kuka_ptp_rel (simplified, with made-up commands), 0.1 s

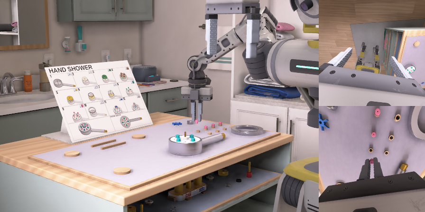R joints 60 141 -106 92 -63 56 -100, -43 -647 68, 0 0 -100, -63 78 0, 11. L joints 138 16 -107 80 135 -97 61, 401 44 378, 0 0 -100, 0 -100 0, 110. Torso joints 470. Base. Camera 1066 803 442, -54 -83 -18, -84 54 0

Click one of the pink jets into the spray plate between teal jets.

R: PTP_REL {A1 -2.57, A2 0.75, A3 2.39, A4 4.80, A5 -0.96, A6 -1.19, A7 3.62}
R: GRIP(0.0)
